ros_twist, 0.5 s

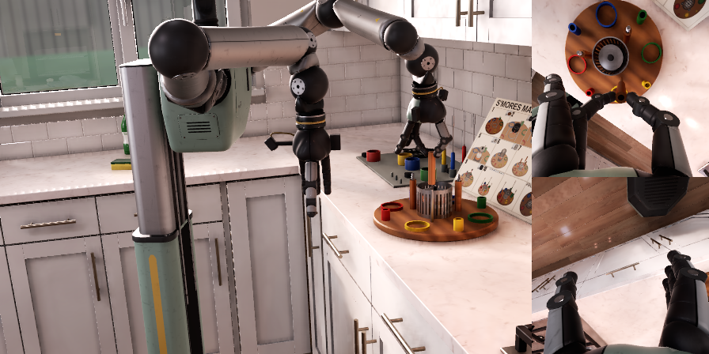R 338 -359 192, 0 0 -100, 0 100 0, 126, tips 0 -75 145, 23 74 147, 0 74 147, -23 74 147. L 603 -36 208, 11 19 -98, 78 -62 -4, 12, tips 0 17 145, 23 -87 141, 0 -13 146, -23 -84 143. Base. Camera 448 -1605 573, -16 95 -26, 99 15 -7

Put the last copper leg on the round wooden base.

right_twist: {linear: {x: 0.000, y: 0.000, z: 0.000}, angular: {x: 0.00, y: 0.00, z: 0.00}}
right_gripper: {position: 0.126}
right_thumb: {thumb_x: 0.000, thumb_y: 0.000, thumb_z: 0.000}
right_index: {index_x: 0.000, index_y: 0.000, index_z: 0.000}
right_middle: {middle_x: 0.000, middle_y: 0.000, middle_z: 0.000}
right_ring: {ring_x: 0.000, ring_y: 0.000, ring_z: 0.000}
left_twist: {linear: {x: 0.000, y: -0.002, z: -0.018}, angular: {x: 0.00, y: 0.00, z: 0.00}}
left_gripper: {position: 0.000}
left_thumb: {thumb_x: 0.000, thumb_y: 0.000, thumb_z: 0.000}
left_index: {index_x: 0.000, index_y: 0.000, index_z: 0.000}
left_middle: {middle_x: 0.000, middle_y: 0.000, middle_z: 0.000}
left_ring: {ring_x: 0.000, ring_y: 0.000, ring_z: 0.000}
cmd_vel: {linear: {x: 0.000, y: 0.000}, angular: {z: 0.000}}
